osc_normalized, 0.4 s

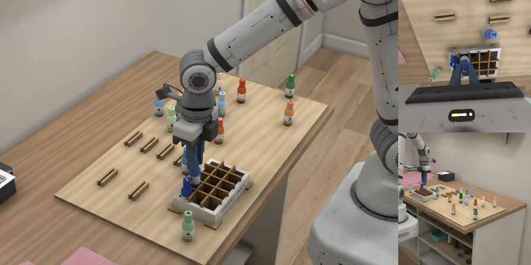R 426 260 121, 0 0 -100, 5 -100 0, 16. Camera -103 1093 894, 43 -69 -58, -84 -55 3

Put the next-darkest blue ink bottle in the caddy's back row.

[0.001, 0.001, -0.163, 0.000, 0.000, 0.000, 1.00]
